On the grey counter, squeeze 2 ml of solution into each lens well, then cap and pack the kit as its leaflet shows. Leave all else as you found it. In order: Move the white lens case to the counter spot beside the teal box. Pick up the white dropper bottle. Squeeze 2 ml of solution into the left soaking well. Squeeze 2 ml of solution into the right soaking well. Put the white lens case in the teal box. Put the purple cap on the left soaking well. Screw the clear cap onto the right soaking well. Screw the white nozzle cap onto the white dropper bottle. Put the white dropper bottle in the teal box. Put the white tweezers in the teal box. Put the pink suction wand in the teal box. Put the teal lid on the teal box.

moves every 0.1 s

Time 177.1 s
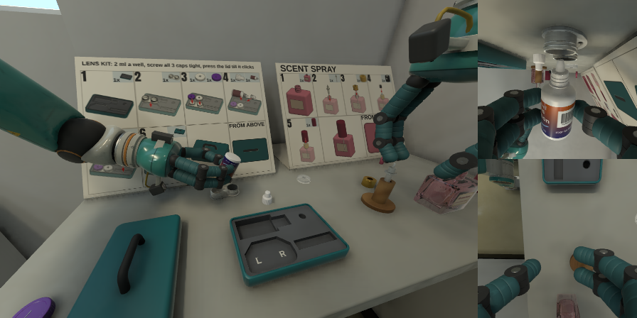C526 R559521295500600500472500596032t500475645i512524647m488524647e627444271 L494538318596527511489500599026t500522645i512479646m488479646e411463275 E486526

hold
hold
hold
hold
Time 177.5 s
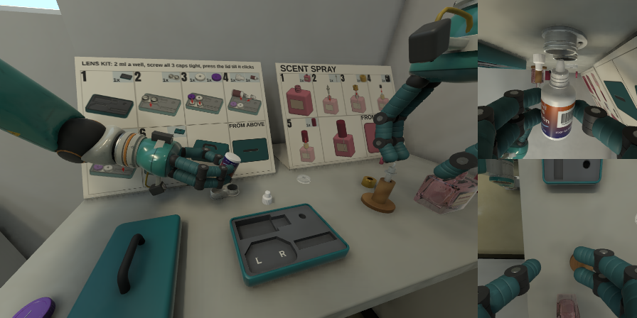C526 R559521295500600500472500596032t500475645i512524647m488524647e627444271 L494538318596527511489500599026t500522645i512479646m488479646e411463275 E486526

hold
hold
hold
hold
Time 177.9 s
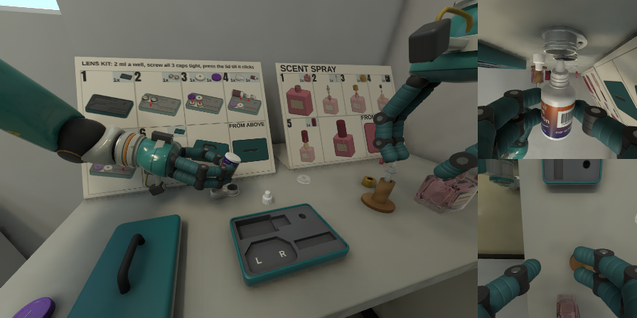C526 R559521295500600500472500596032t500475645i512524647m488524647e627444271 L494538318596527511489500599026t500522645i512479646m488479646e411463275 E486526

hold
hold
hold
hold
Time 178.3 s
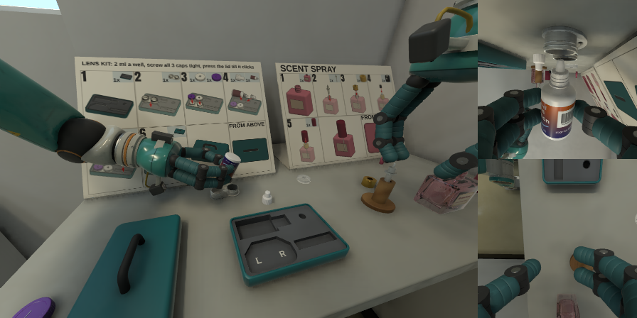C526 R559521295500600500472500596032t500475645i512524647m488524647e627444271 L494538318596527511489500599026t500522645i512479646m488479646e411463275 E486526

hold
hold
hold
hold
